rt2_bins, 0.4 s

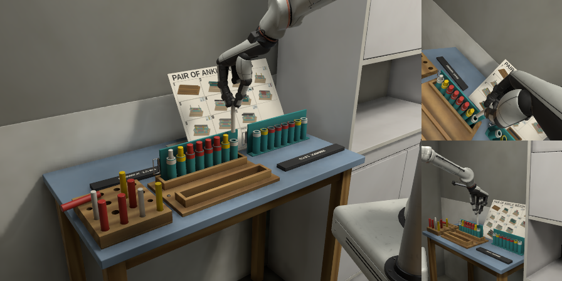R 548 330 1020, 2 2 -100, 78 63 3, 0, tips 21 55 176, 33 76 178, 9 78 178, -14 61 79, -31 60 72. Base. Camera -548 593 1357, 91 -16 -38, -18 -98 -1

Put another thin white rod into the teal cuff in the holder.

0 130 125 117 128 128 128 254 128 128 128 128 128 128 128 128 128 128 128 128 128 128 128 128 128 128
